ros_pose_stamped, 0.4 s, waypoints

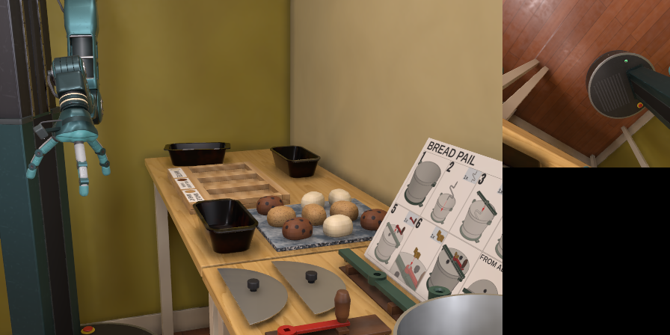R 205 -392 187, -10 -1 -99, -59 80 5, 148, tips 0 -96 145, 83 48 146, -83 48 146. Base. Camera 789 -1586 529, -15 96 -24, 99 15 -1
pose: {position: {x: 0.2047, y: -0.3919, z: 0.1865}, orientation: {x: 0.312, y: -0.949, z: -0.010, w: 0.052}}
gripper: {position: 0.1478}
thumb: {thumb_x: 0.0000, thumb_y: -0.0960, thumb_z: 0.1453}
index: {index_x: 0.0832, index_y: 0.0480, index_z: 0.1457}
middle: {middle_x: -0.0832, middle_y: 0.0480, middle_z: 0.1457}
base: {forward: 0.0000, left: 0.0000, turn_left: 0.000}

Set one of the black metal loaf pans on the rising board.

pose: {position: {x: 0.2141, y: -0.3857, z: 0.1911}, orientation: {x: 0.263, y: -0.965, z: -0.003, w: 0.002}}
thumb: {thumb_x: 0.0000, thumb_y: -0.0962, thumb_z: 0.1452}
index: {index_x: 0.0833, index_y: 0.0485, index_z: 0.1455}
middle: {middle_x: -0.0833, middle_y: 0.0485, middle_z: 0.1455}
